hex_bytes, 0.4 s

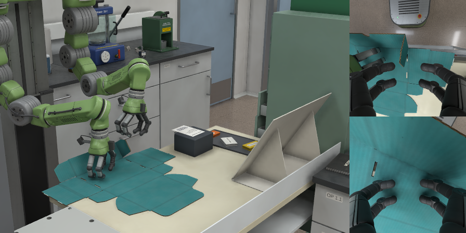R -261 786 1622, 1 100 0, 29 0 96, 46, tips 18 -31 131, 18 31 130, -18 31 131, -18 -31 130. L -162 687 1754, -12 98 -14, 66 19 73, 47, tips 18 32 131, 18 -32 131, -18 -31 131, -18 31 130. Base. Camera 1607, 0 33 94, 100 0 0

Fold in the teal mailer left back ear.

7FA7FD80284079F8089AA80080080080080080080080080080080080043A9AE87B9207E87FDA14800800800800800800800800800800800800800800800
